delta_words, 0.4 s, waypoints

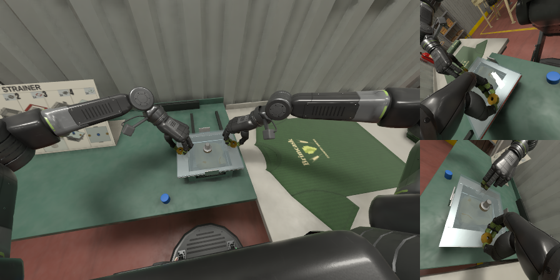R 100 448 354, 1 100 0, -96 1 28, 19, tips 16 30 123, 24 66 125, 5 63 124, -10 43 56, -22 42 51. L -115 447 320, 0 100 0, -96 0 29, 21, tips 14 -28 124, 24 -64 125, 6 -63 124, -10 -43 56, -22 -42 51. Base. Head -9 49. Camera 556, 0 77 64, 100 0 0

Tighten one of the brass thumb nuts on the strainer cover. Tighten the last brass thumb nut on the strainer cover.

R right 2 down 1 near 2 cw 32 close 15t503520493i498486496m500490496r500500500l501499501 L right 1 cw 32 close 15t499487497i499509497m500505499r500500500l501501501 B500500500
